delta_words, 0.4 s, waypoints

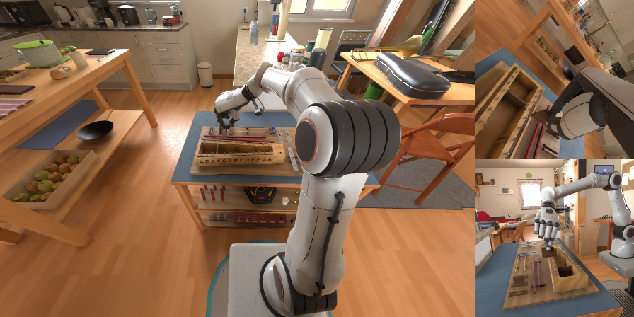R -55 458 624, -10 97 24, -99 -11 6, 0, tips 21 55 176, 23 75 178, 9 64 89, -14 61 79, -31 59 72. Base. Head 0 48. Camera 1349, 0 74 67, 100 0 0

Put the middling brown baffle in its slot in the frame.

R right 45 down 19 near 62 tipnear 2 tipright 1 open 1t502517494i503483493m500500500r500501500l501500500 B500500500 E501500
